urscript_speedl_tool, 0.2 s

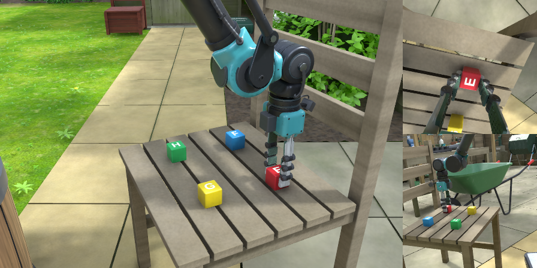R 163 457 701, 0 100 0, 41 0 -91, 39. Camera 920, -1 45 89, 100 2 0

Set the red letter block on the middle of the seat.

speedl(in_tool([-0.001, -0.001, -0.020, 0.00, 0.00, 0.00]), a=5)
rq_move(254)
